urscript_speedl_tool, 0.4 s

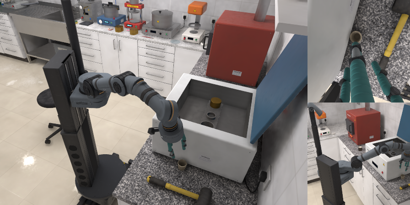R 119 792 677, 21 96 20, 58 4 -81, 60. Base. Camera 978, 1 61 79, 100 -2 0

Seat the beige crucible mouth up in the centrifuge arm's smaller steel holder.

speedl(in_tool([0.009, 0.026, 0.114, 0.12, 0.04, 0.00]), a=5)
rq_move(136)
set_base([0.000, 0.000, 0.000])
